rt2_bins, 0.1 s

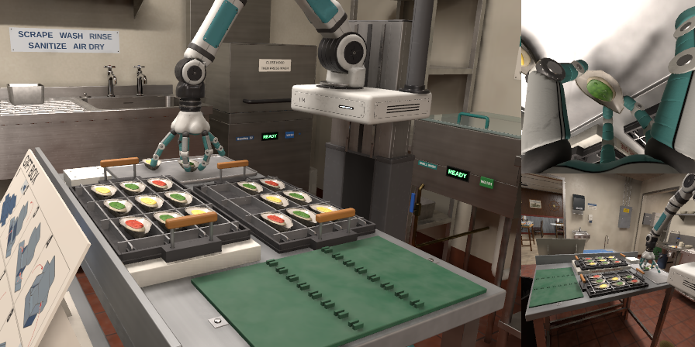R 529 -99 36, 0 0 -100, 15 99 0, 63, tips 0 -59 146, 111 -36 129, 19 26 148, -17 22 148, -96 -31 141. Base. Camera 1187 1079 377, -59 -77 -26, -80 60 3

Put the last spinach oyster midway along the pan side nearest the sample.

0 130 143 141 126 127 128 176 128 128 128 128 128 128 128 128 128 128 128 128 128 128 128 128 128 128
